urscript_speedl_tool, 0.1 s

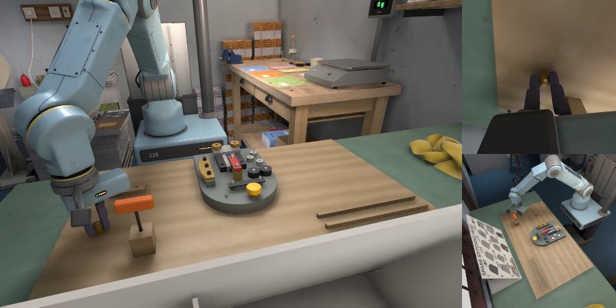R -265 316 364, 0 100 0, 73 0 68, 15. Camera 349, -2 44 90, 100 4 0

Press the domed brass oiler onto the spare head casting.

speedl(in_tool([0.000, 0.000, 0.000, 0.00, 0.00, 0.00]), a=5)
rq_move(254)
